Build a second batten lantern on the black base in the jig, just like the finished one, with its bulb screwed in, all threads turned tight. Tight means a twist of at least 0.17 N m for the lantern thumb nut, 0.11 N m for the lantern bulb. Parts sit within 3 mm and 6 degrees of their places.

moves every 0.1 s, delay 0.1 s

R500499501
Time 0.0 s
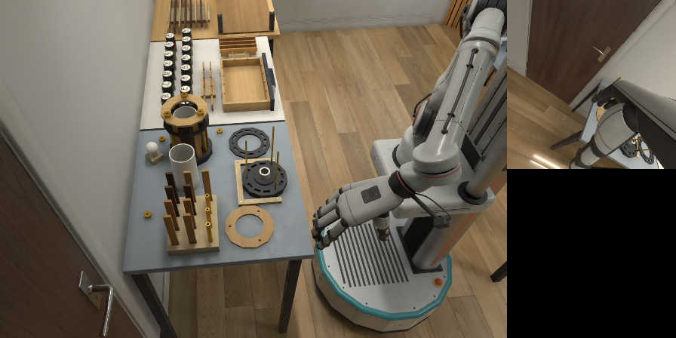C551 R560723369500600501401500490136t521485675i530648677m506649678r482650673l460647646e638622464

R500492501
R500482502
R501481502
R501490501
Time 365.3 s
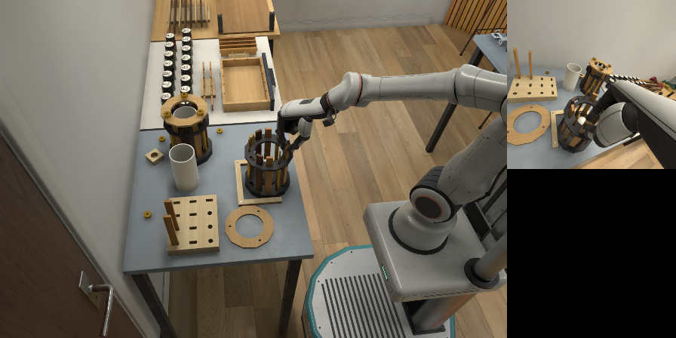C551 R525731457485598486416494554000t522553676i523578678m509564589r486561579l469559572e631624387

R500503500
R500504499
R500505499
R501505500
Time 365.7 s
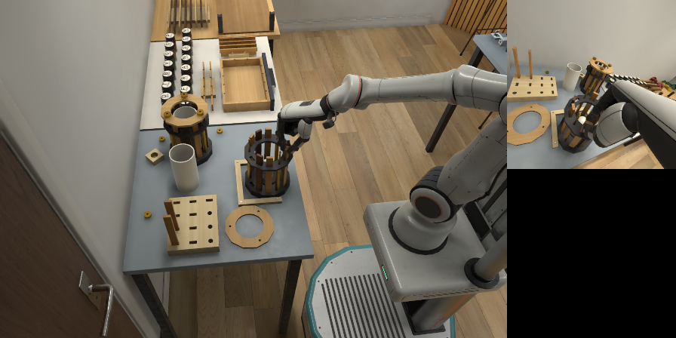C551 R525732457484598486416494554000t522553676i523578678m509564589r486561579l469559572e630624387

hold
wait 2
R500500500
R500501500t502508498i501492497
Rt500503499i500497499
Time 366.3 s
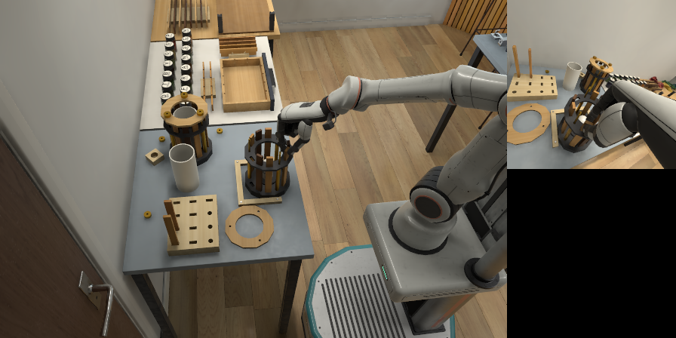C551 R525734457484598486416494554000t522553676i523578678m509564589r486561579l469559572e630624388

Rt500499500i500501500
Rt500499500i500501500
Rt500498500i500502500
Rt501498500i500502500
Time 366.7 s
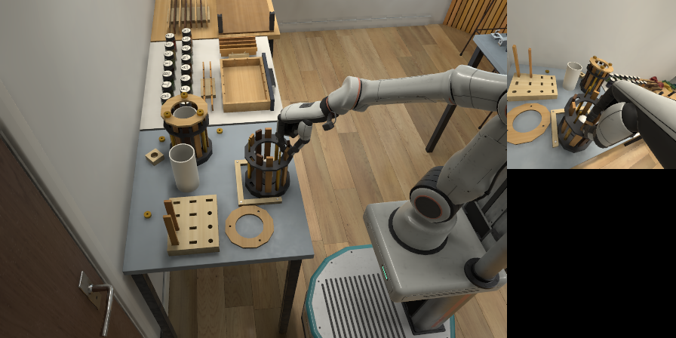C551 R525734457484598486416494554000t521551676i523579678m509564589r486561579l469559572e630624388

Rt501498500i500503500
Rm500500501r500500501l500500501
Rt499500500i499504500m500501505r500499502l500499502
Rt499500500m500498509r500497509l501497508
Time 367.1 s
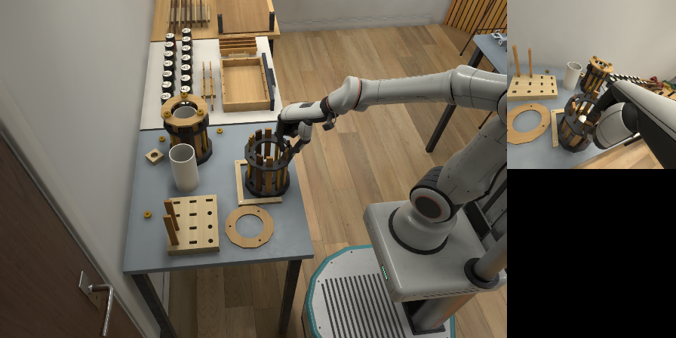C551 R525734457484598486416494554003t522549676i523582678m509564589r486561579l469559572e630624388

Rt499499500m499498511r500498506l501498505
Rl502497505
R500500499t500499501m500500503r500498505l501498504
Rm500500503
